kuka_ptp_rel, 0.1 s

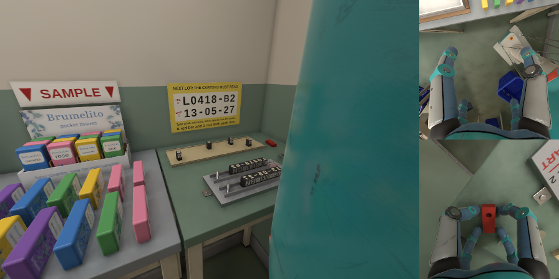R joints -52 44 44 110 66 -87 10, 51 -643 17, 1 0 -100, 79 -61 0, 47, tips 0 -30 123, 30 0 123, 0 30 123, -30 0 123. L joints 89 55 -49 111 -71 110 -10, 377 179 345, 0 0 -100, 0 -100 0, 126, tips 0 73 123, 73 0 123, 0 -73 123, -73 0 123. Torso joints 503. Base. Head -60 22. Camera 123 -80 284, 47 -80 -37, -86 -50 0

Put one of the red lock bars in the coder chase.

R: PTP_REL {A1 0.09, A2 0.02, A3 -0.11, A4 -0.03, A5 -0.06, A6 0.03, A7 0.06}
R: GRIP(47.4)
